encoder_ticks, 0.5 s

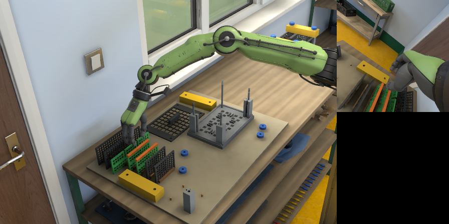R joints -52 119 49 42 116, 520 -631 192, 0 -1 -100, 100 4 0, 38, tips 15 20 124, 24 73 125, 6 74 126, -10 40 66. Torso joints 704. Base. Camera 1279 211 1037, -62 -56 -55, -64 76 -6
1452,3398,2609,2527,3373,38,15,20,124,24,73,125,6,74,126,-10,40,66,704,0,0,2048

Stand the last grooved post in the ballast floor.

1451,3398,2608,2528,3373,38,15,20,124,24,73,125,6,74,125,-10,40,66,704,79,0,2046
